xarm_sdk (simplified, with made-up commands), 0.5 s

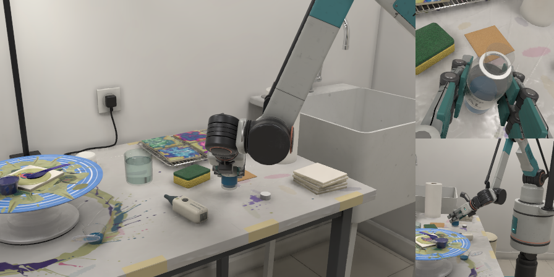R 579 268 80, 61 -51 -61, -64 -77 0, 40. Camera -336 911 534, 80 -50 -32, -53 -85 0
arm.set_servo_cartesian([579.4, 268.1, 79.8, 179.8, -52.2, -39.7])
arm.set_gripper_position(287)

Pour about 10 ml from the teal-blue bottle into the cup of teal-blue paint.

arm.set_servo_cartesian([549.5, 380.3, 122.0, 182.1, -31.8, -23.7])
arm.set_gripper_position(269)
